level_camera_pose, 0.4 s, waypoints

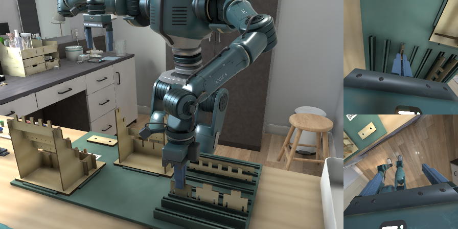R -283 175 1148, 0 100 0, -79 0 61, 110. L 18 428 606, 0 100 0, 38 -1 92, 3. Base. Camera 487, 0 38 93, 100 1 0
R429544537500600500421500561110 L504607401500600500538499592003 B500500500

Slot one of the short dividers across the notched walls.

L505583406500600500531500595000
